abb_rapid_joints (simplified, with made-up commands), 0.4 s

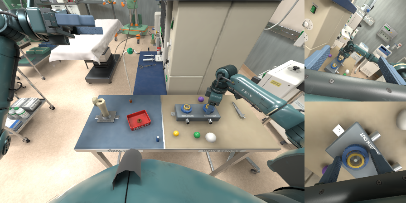R joints 41 53 -39 88 -117 98 146, 473 -378 62, -2 0 -100, -82 57 2, 67. L joints 58 31 -21 93 -63 72 -16, 501 90 448, 6 -100 -7, -92 -9 39, 110. Torso joints 488. Base. Head -9 46. Camera 109 -12 537, 69 -10 -72, -15 -99 0
T_ROB_R: MoveAbsJ [41.2,52.6,-39.2,88.0,-117.4,97.9,146.1], v10, fine, tool0;
T_ROB_R: g_MoveTo 66.6;
T_ROB_L: MoveAbsJ [58.1,31.4,-20.8,92.5,-63.2,71.7,-15.7], v10, fine, tool0;
T_ROB_L: g_MoveTo 110.0;
Set_torso [487.9];
Set_base [0.0,0.0,0.0];
Set_head [-8.6,46.0];

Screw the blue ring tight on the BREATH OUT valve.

T_ROB_R: MoveAbsJ [43.8,54.1,-43.7,87.8,-115.1,96.1,112.1], v50, fine, tool0;
Set_base [-0.1,0.1,0.0];
